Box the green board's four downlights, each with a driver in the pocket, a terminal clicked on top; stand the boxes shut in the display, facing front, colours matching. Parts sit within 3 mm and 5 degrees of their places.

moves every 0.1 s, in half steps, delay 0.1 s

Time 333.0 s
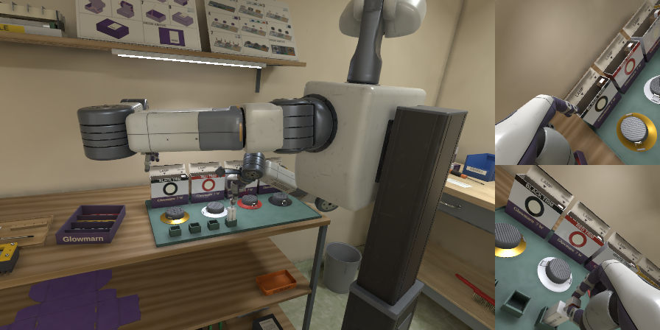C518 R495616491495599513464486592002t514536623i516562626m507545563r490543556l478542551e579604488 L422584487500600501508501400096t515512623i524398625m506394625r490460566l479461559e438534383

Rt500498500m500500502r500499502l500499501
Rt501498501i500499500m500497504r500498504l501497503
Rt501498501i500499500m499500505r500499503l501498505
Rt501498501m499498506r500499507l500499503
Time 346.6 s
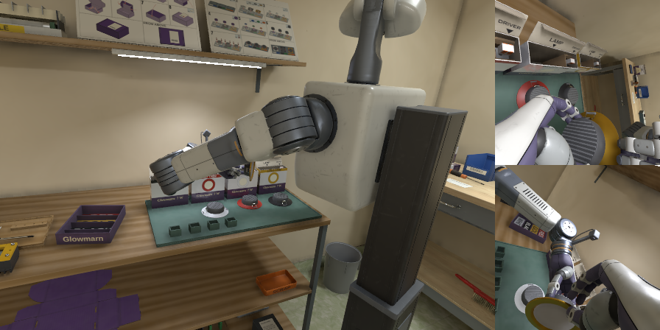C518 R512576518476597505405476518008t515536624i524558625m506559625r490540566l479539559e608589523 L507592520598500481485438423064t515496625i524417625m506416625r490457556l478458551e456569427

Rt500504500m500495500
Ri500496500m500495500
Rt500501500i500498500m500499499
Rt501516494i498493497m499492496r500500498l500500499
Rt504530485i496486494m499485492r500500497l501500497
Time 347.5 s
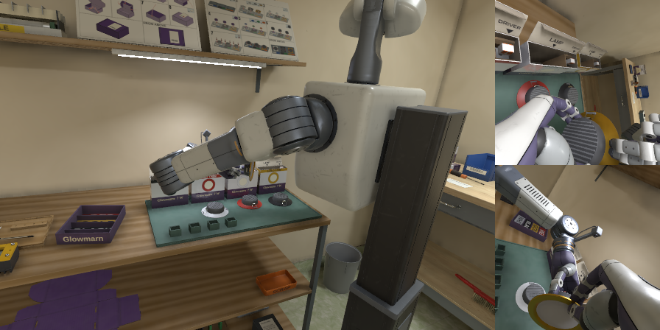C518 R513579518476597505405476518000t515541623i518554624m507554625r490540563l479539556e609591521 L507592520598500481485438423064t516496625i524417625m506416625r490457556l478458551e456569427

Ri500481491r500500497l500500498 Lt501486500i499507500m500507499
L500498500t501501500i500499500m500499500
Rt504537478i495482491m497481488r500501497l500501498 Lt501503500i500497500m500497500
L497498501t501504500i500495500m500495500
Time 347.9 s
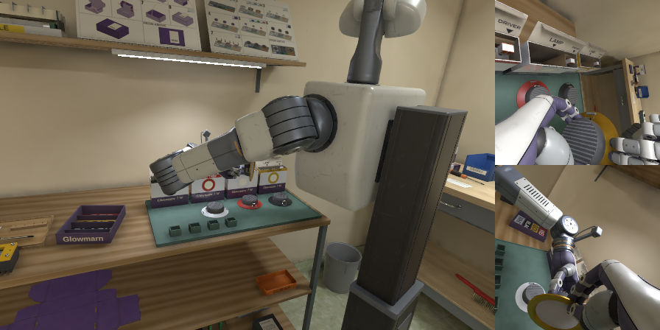C518 R513578518476597505405476518000t516540624i523554625m507554625r490540559l479540554e609591521 L507592520598500481485438423067t515497625i524416626m506415625r490457556l478458551e456569427

R514500503500502500500 L474498505499500502500t500513499i500483500m500483500r500501502l500501501
R529500508500506500500i494484492r500501499l500501499 L451498508501504507500t500510499i500484500m500484500r500502506l501502505
R539498520500512500500 L440504510504512521500m500490499r500501505l500502504
R540498534500518500500 L449510509510524539500m500498500r500501503l501502505
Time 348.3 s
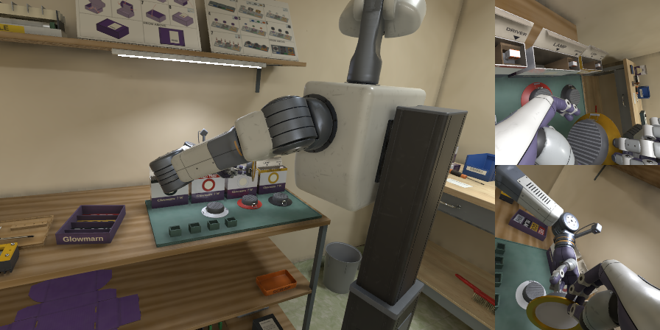C518 R515579519476597505405476520000t515540624i527552625m507554625r490541557l478541552e612591521 L502592520598501481486438423094t515508624i524399626m506400626r490459558l478459552e456567428

R541498553500524500500t506537478i492486493m497480488r499501499l500500499 L457518506515532549500r500500502l500501504e501444550
R539500563500530500500 L464522503516534550500r500500502l501501504e502448542
R540500572500536500500 L470526499518532551500r500500502l500500502e499456530
R537498573500540500500 L476524497523532550500t499499501r500500502l500500501
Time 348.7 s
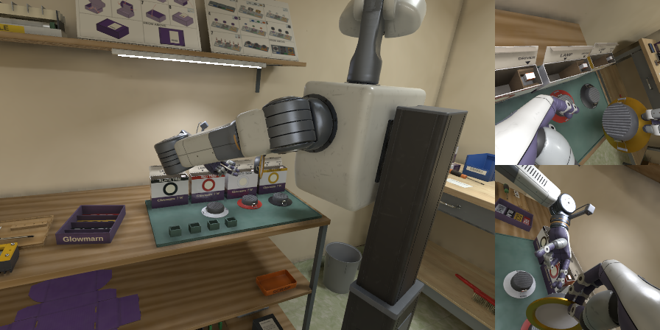C518 R523578528477597509409476534000t515540624i527552624m507554625r490542556l478541551e620590521 L493596521588531465488442420096t516509624i524397625m506398625r490459562l479461558e457558437

R536498575500542500500 L477524497526532547500r500500502
R535498574500544500500t507537478i493484492r500501500 L478524495529534546500r500500502
R534498576500544500500 L480526496531532545500
R534498576500542500500 L481526494534532544500r500501501
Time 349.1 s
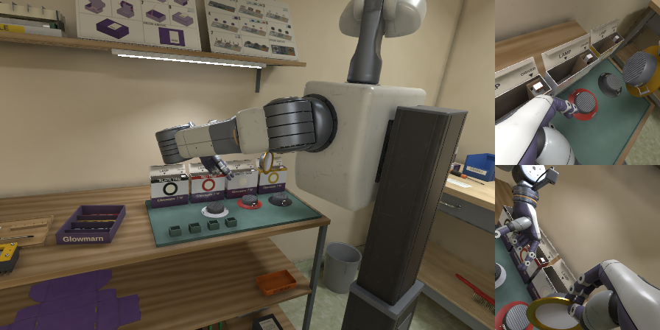C518 R530578543480597514422476558000t515540624i526552625m507554625r490543556l478541551e624589521 L487602520565562456487452413096t515508624i524397625m506398625r490459565l478461559e456553439

R534498576501542498500 L481526492535532540500
R532500576501540498500 L480528490536532538500e478494469
R521502571500536500500 L478530491540532535500e476498458
R510504565502530501500 L476532490542532534500e476502453
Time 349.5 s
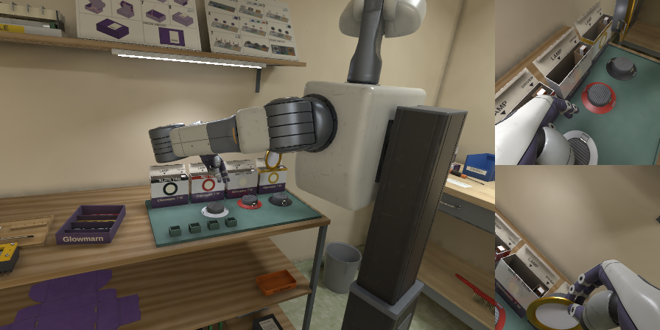C518 R537578558485597519441476577000t515541624i526552625m507554625r490543556l478541551e624588521 L482609519534586463478469407096t515508624i524397625m506398625r490460566l478461559e452551434

R501506556502524501500 L477536488544532531500
R496506548501518498500 L477540487543532528500
R491506539501512498500 L479544489539528522500
R486508533500508500500 L482548491530522516500
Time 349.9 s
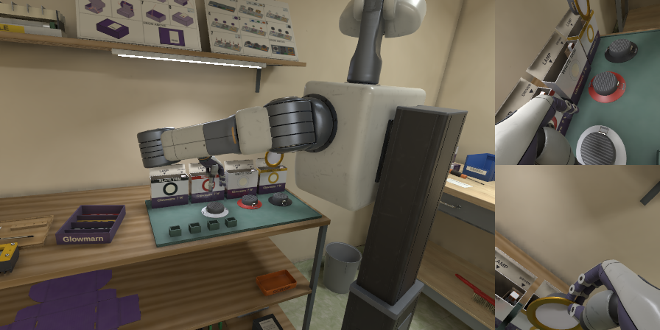C518 R539579570488597521456476586000t515541624i526552625m507554625r490543556l478541551e620588523 L477616518508599486463490408096t515508624i524397625m506398625r490460566l478461559e448553424

R490506520t508537478i494483491m497479487 L489534495518512509500
R496502509 L496516498
hold
Rt508537478i498480490m498481488
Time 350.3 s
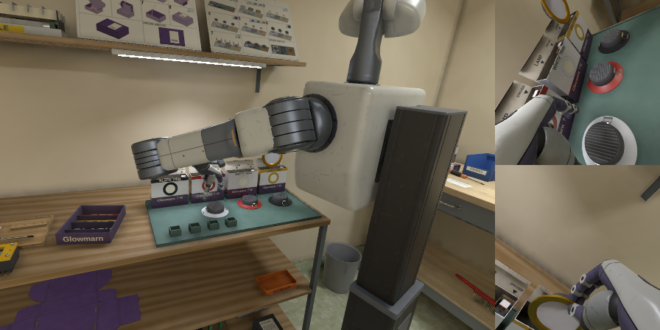C518 R537580574489597521459476588000t515541624i521554625m507553625r490543556l478541551e618587524 L474623518500600500454500411096t515508624i524397625m506398625r490460566l478461559e447558419

hold
R501504498504496502500t506537478m498483489 L503514497t500495500i500503500m500504500
R503512499509486506500 L516544492
R504524500510482508500 L522568487501500498500t500495500i500504500m500504500
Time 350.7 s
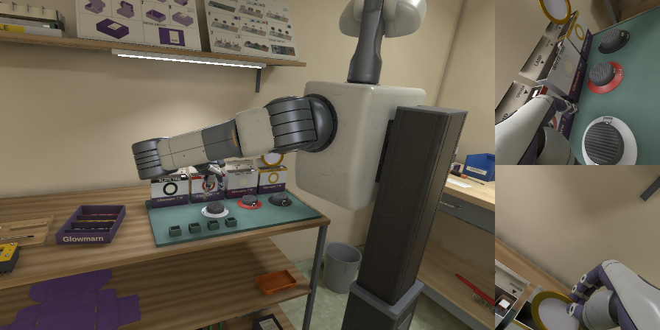C518 R537580574489597522458475587000t517541624i521555625m506551625r490543556l478541551e618588524 L474623518500600500454500411093t515507624i524399626m506399626r490460566l478461559e447558419

R504534502506486507500 L518572492t500495500i500504500m500505500
R501542503 L506556496t500495500i500504500
R498546504500500500500t504537478 L500532500t500495500i500504500m500505500
R497550503498500499500 Lt500495500i500504500m500505500
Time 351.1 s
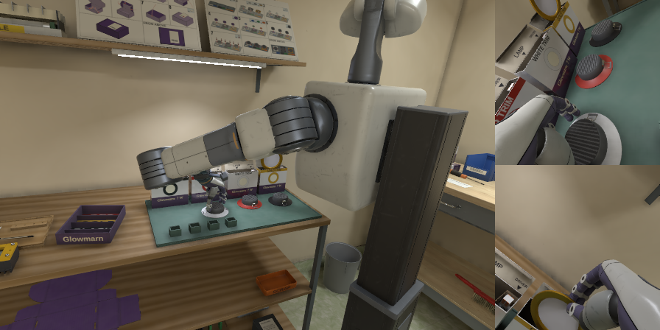C518 R538586574483595525451470582000t517541624i521555625m507552625r490543556l478541551e626590519 L477636516501600500454500411080t515500624i524404626m506405625r490460566l478461559e450565419

R497558503496500498500 Lt500495500i500504500m500505500
R498564504 Lt500495500i500504500m500505500
R498568504 Lt500495500i500504500m500505500
R498560504498500499500 Lt500501500i500504500m500500499
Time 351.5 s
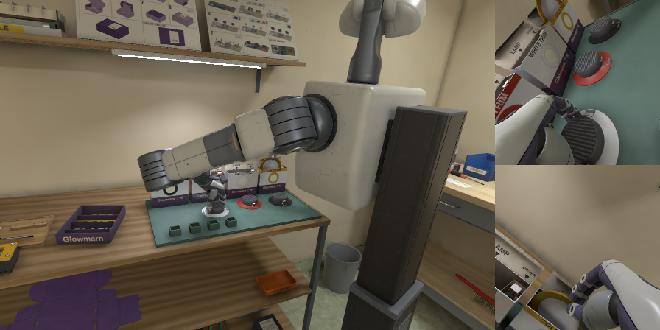C518 R537597575484596523451472583000t517541624i521555625m507552625r490543556l478541551e627593515 L477637516501600500454500411070t515495624i524409626m506410626r490460566l478461559e451565419

R498542504 Lt500501500i500504500m500499500
R499522502 Lt501486500i500505500m500507499r500500499
R500508500t503536479m498484490 Lt502467496i499512500m500515498r500500497l501499498
Lt503454490i498520499m500522496
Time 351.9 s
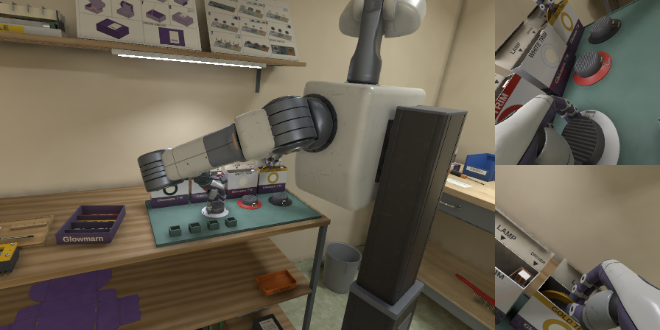C518 R537607576484596522451473583000t517541624i521555625m507552625r490543556l478541551e628595512 L477637516501600500454500411068t515495624i524412626m506411625r490460566l478461559e451565419

Lr500500497l501499497
Lt503456489i498523498m499524495r500500497
Rt502530484i498482492m499487492 Lr500500497l500500498
Rt500512495i500493497m500495497 Lr500500497l500500498
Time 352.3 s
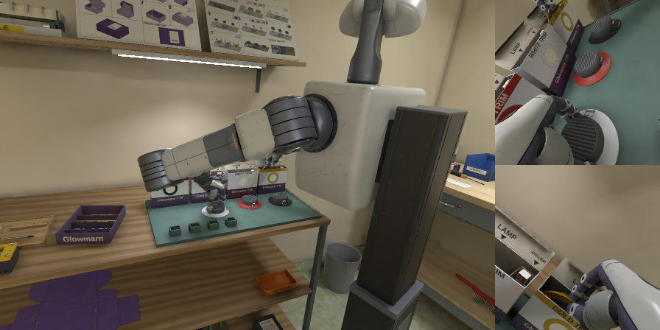C518 R537607576484596522451473583000t516541624i521555625m506552625r490543556l478541551e628595512 L477637516501600500454500411064t515491625i524412626m506412625r490460562l479460556e451565419

Rt500499500i501501500m500501500
Rt501497500i501503500m500503500 Lr500499497l500499498
Rt500496500i500505500m500504500
Rt500491500i501510500m500511500r500500503l500499501
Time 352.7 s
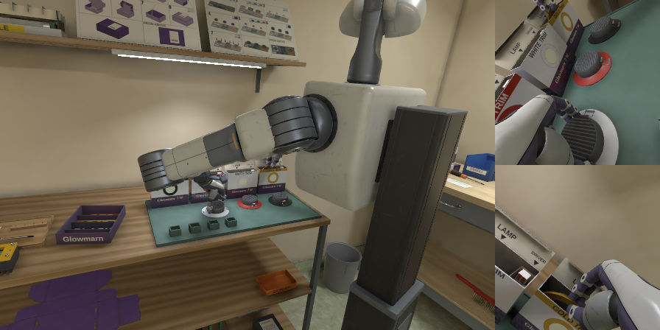C518 R537607576484596522451473583002t516538624i521557625m506554625r490543556l478541551e628595512 L477637516501600500454500411064t515491625i523412626m505412625r490460559l479460554e451565419

Ri502506500r500498506l501498505 Lr499499498l500499498
Rt499495500i502503500m500506500r500499504l501499504
R500498500r500498505 L500498500
R500482494l500500502 L500476500r500498499e490482498
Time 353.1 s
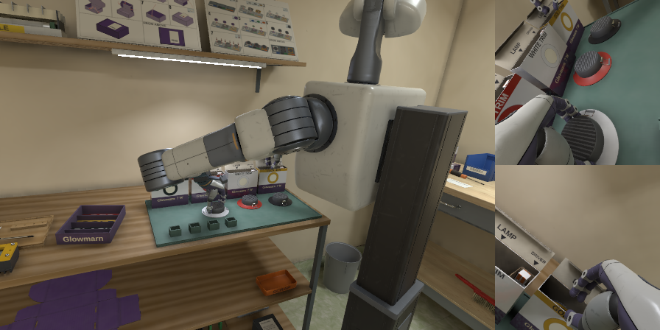C518 R537607576484596523451473583019t516530624i523564625m506564625r490542561l478540555e628595512 L477637516501600500454500411064t515491625i523412626m505412625r490459556l478458551e451565419

R501464487500498500500r500498503 L500450500500498500500
R499450476500492500500r500500502l500500502 L503428503487490495500
R495446464501486498500r500500502 L510426506471480486500
R489446448499480497500l500500502 L518432509460472477500
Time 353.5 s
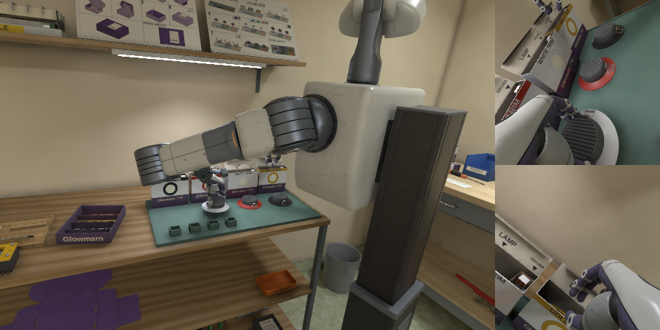C518 R537601574484596522450473582020t515530624i523564625m506564625r490540565l478540557e628594514 L477629516501600497456498410064t515491625i523412626m505412625r490457556l478458551e448561419

R483448435499474497500 L521446511456468471500
R476450426498468499500 L526454511455466467500
R474454420498466499500l501500501 L526460511456466465500
R474456416500464500500 L527466507459466462500e519492544
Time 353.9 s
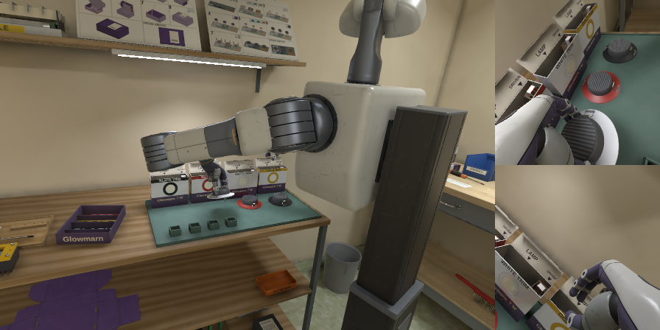C518 R534591562482596519437473573020t515530624i523564625m506564625r490540566l478540559e628591517 L482618517522594472473479406064t515491625i523412626m505412625r490457556l478458551e450555428

R474458416501462498500 L527468509462468461500e518494535
R474458416501462498500 L527470507463468459500
R473456418499462497500 L527472507466466456500
R473456418499462497500 L527474502467466454500
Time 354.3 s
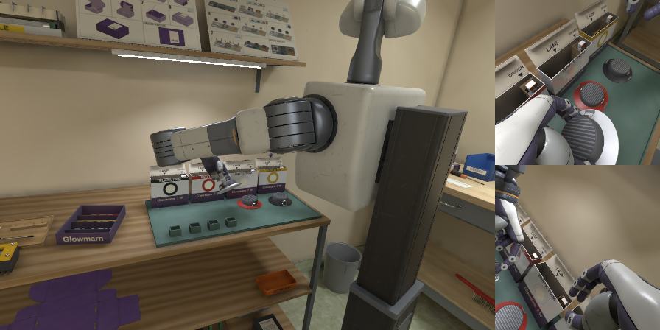C518 R528582545478597515421474555020t515530624i523564625m506564625r490540566l479540559e626589520 L489610518552574457485459410064t515491625i523412626m505412625r490457556l478458551e454554435

R473458418498462499500 L527472502470466451500t502457488m501524495
R472460420500466500500 L530472501475466451500
R472466426500470500500 L532472502477466450500
R469474438501476498500 L535470499480468449500e499534470
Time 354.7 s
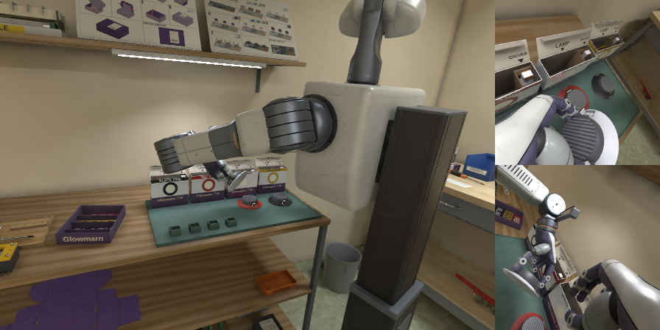C518 R523574529476597509409475534020t515530624i523564625m506564625r490540566l479540559e619587524 L495604519581543461490445417064t514491624i524412626m506412625r490457556l478458551e456559435

R466484452498480499500 L537468500482468448500
R463496470498484499500 L540464501488472456500
R463508485500488500500 L540462501491478464500
R474510496500494500500 L530472501496486479500
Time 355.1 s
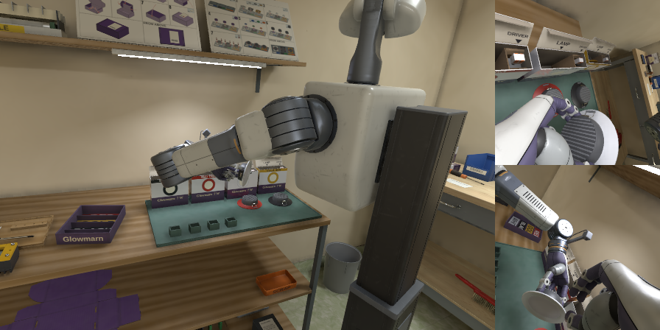C518 R516570519476597506405475520020t515530624i523564625m506564625r490540566l479540559e609586526 L503596519597510476487439422064t514491624i524412626m507412625r490457556l478458551e456566429

hold
L502498501
Lt505457489
hold
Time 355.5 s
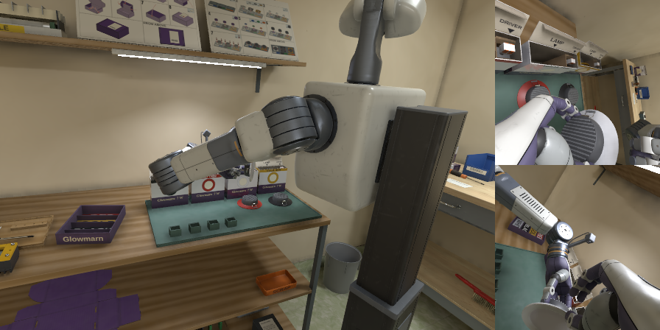C518 R513572519476597505405476518020t515530624i523564625m506564625r490540566l479540559e607586526 L507592520598500482486438423064t514491624i524412626m507412625r490457556l478458551e456569426

R502508501t500503500i501496500m500496500
R502528501499502502500
R504540502t500503501i500495500m500496500
R502538501499502502500t500503501i500495500m500495500
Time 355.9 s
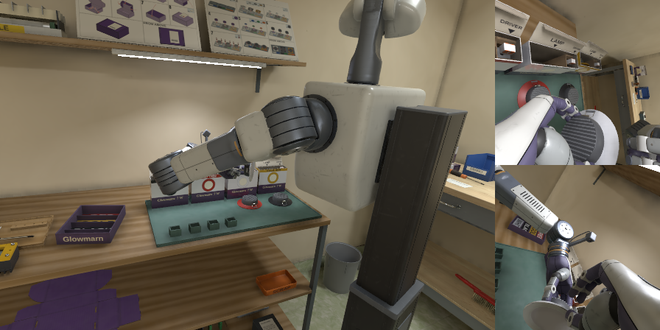C518 R513574519476597505405475518015t515532624i524561625m506561625r490540566l479540559e609587525 L507592520598500482486438423064t515491624i524412626m507412625r490457556l478458551e456569426

R502524501t500503500i500495500
Rt500505500i500495500m500495500
Rt500505500i500495500m500495500
Rt500505500i499500500m500495500
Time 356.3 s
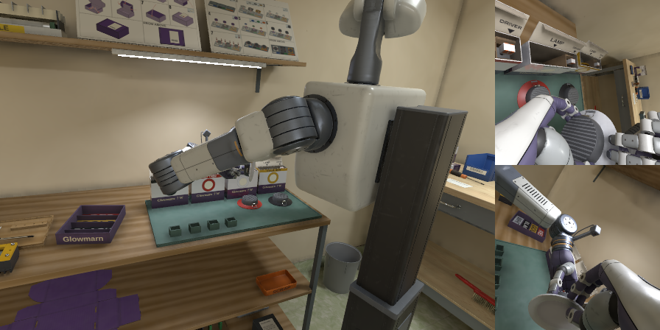C518 R513579519475597505405474519006t515535624i524556626m506556625r490540566l479540559e612590523 L507592520598500482486438423064t514491624i524412626m507412625r490457556l478458551e456569426

R500500500t500505500m500501500
Rt501514495i498492497m500494496r500500499
Rt503528487i497484494m499486492r500500497l500500498
Rt506538477i495477489m498479487
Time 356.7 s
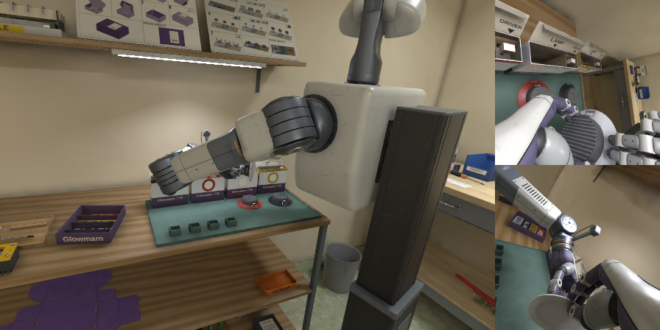C518 R513579519475597505405474519001t515540625i523555626m506555626r490540566l479540559e612589523 L507592520598500482486438423064t514491624i524412626m507412625r490457556l478458551e456569426

Rr500500497l501500497
Rm498480488r500500497 Lt504464493i498518499m499519497
Rl501501498 L500498500t501486499i499507500m500507499
Rr500500497l500500498 Lt500501500i500499500m500499500
Lt500503500i500497500m501497500
Rr500501497l500500498 L497498501t500504499i500495500m500496500
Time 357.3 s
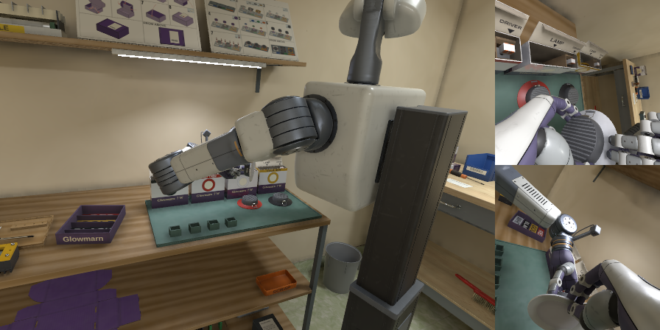C518 R513579519475597505405474519000t515541624i524554626m507554625r490540561l479540555e612589523 L507592520598500482486438423067t514493624i524411626m506411625r490457556l478458551e456569426

R508500507500504500500 L476496505499502502500t501518499i500485499m500485500r500501502l500500502
R514500514500508500500r500501498l500501498 L449494508500504504500t501514499i500488499r500502506l501502505
R512498524500516500500 L433490501504512521500t501508500i500496500m500494500r500501504l500501503
R504498532500524500500r500501498l500501498 L435486491510522539500t500499500i500504500m500503500r500502506l501502505
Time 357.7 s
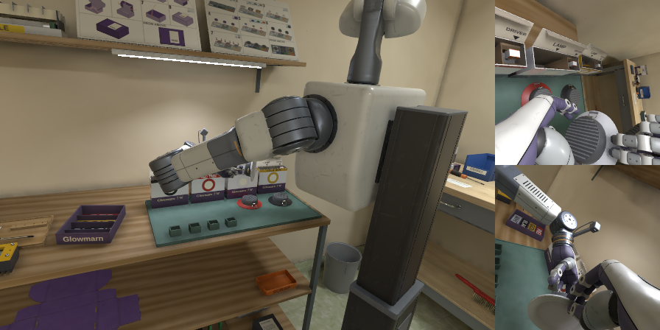C518 R514579520475597505406474521000t515541624i524554626m507554625r490541558l479540553e614589522 L502592520598501481486438423095t515507624i524397625m507397625r490458558l478459553e456567428

R492496542500532500500 L441480480514530551500m500505500r500501505
R481496546500538500500 L450480475516532552500r500501505e477434510
R476496549501540498500i494478489r499502499 L456480471520532551500t500499500r500500502l500500502e474438500
R475498546501542498500 L461482469523532550500r500500501e475446488
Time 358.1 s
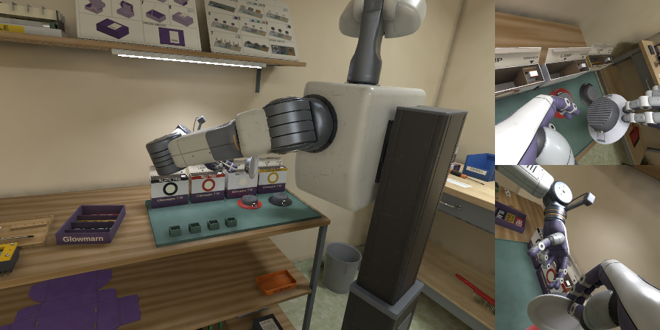C518 R513579528477597510412475539000t515541624i524554626m507554625r490542556l478541551e610590522 L490589517589531466490441420091t515506624i524401625m507400625r490460565l479461558e452556431

R476496544500542500500 L463484468526532547500e475456481
R476496544500542500500 L465484469527532545500e476458475
R478496545500542500500 L465484469530532544500
R475498546501544498500 L465482469532532543500
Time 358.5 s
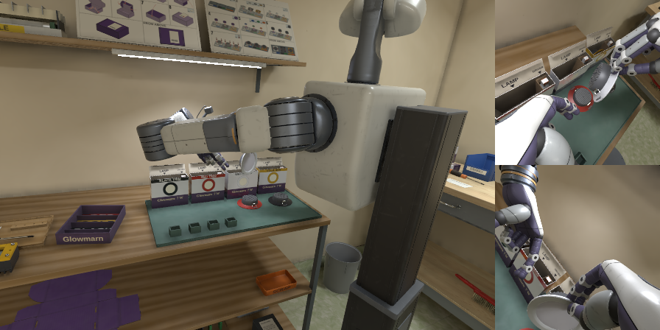C518 R509578537481597515426475562000t515541624i524553626m507554625r490543555l478542551e601590522 L482588511565563458489453413090t515506624i524401625m507401625r490460566l479461559e447547427

R475502546501542498500 L466484467535532542500
R475504546503538499500 L465486464538532539500
R478506545502534501500 L464486462539532537500
R479506541500528500500 L462486461540532535500
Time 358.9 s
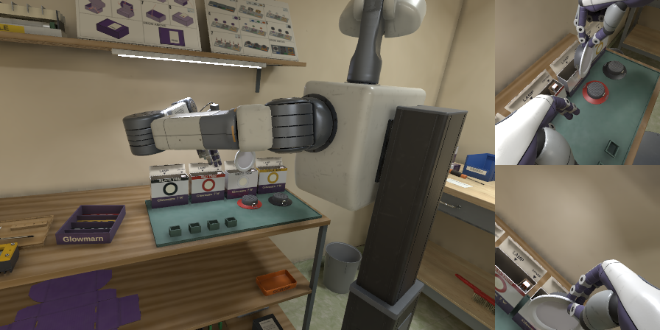C518 R505579546487597520446476581000t515541624i524553626m507554625r490543555l478542551e591588521 L474585505535587465481470407090t515506624i524401625m507401625r490460566l479461559e442542418

R481506537500520500500 L460486460543530533500
R485506533500514500500 L455488456544530531500e485496403
R490504520 L453488455536526523500
L455488458528520516500
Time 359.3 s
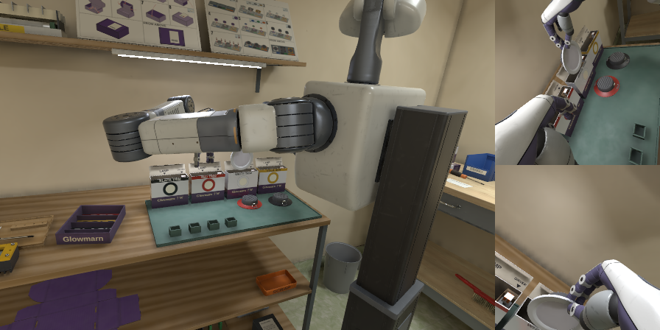C518 R501580554490597522459476588000t515541624i524553626m507554625r490543555l478542551e585586521 L465583498508599488466491407090t515506624i524401625m507401625r490460566l479461559e439541401

R499500502 L470492473516512509500
L486498488
L498500499
hold
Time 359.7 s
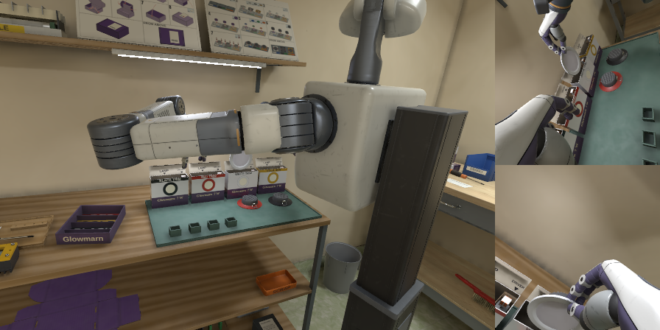C518 R500580555490597522460476588000t515541624i524553626m507554625r490543555l478542551e584586521 L458582492500600501457500410090t515506624i524401625m507401625r490460566l479461559e438541391

hold
R501508498506500502500
R500518496510500502500
R501532498
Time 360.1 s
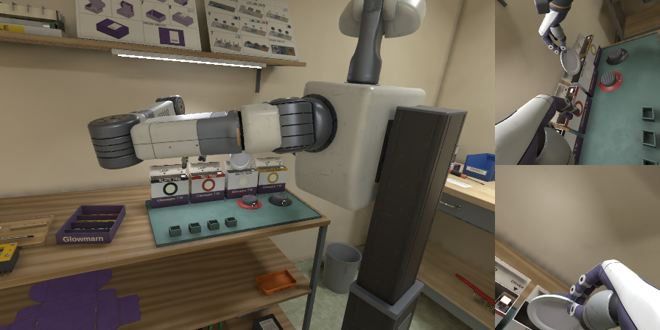C518 R500581555489597523460475588000t515541624i524553626m507554625r490543555l478542551e585587521 L458582493500600500457500410090t515506624i524401625m507401625r490460566l479461559e438541391

R499540502502500501500 L502500501
R498546504
R498548504498500499500
R498552504498500499500e518512492
